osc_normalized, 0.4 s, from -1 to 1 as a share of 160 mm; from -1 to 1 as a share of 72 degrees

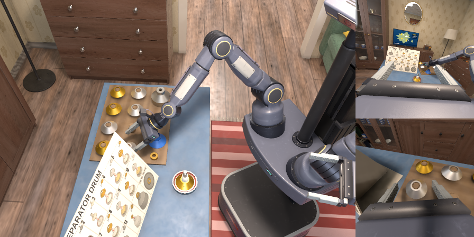R 676 -264 76, 81 -8 -58, -9 -100 0, 91. L 300 288 412, 77 -64 -7, -63 -77 8, 110. Base. Camera 816 534 1213, -25 -57 -78, -91 41 0

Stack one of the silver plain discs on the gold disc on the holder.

[0.016, -0.017, -0.003, 0.000, 0.001, -0.004, -0.65, 0.000, 0.000, 0.000, 0.000, 0.000, 0.000, -1.00, 0.000, 0.000, 0.000]
